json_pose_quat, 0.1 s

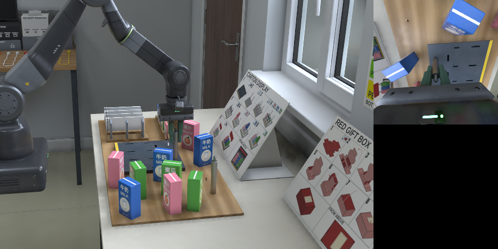R 598 -8 909, 0 0 -100, -100 -2 0, 17. Base. Camera 285 -1618 1575, 20 91 -35, 98 -20 2
{"arm": {"position": [0.598, -0.008, 0.909], "rotation": [0.002, 0.713, -0.701, 0.001], "gripper": 0.017}, "base": [0.000, 0.000, 0.000]}

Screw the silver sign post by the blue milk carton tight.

{"arm": {"position": [0.598, -0.008, 0.908], "rotation": [0.002, 0.504, -0.864, 0.000], "gripper": 0.008}}
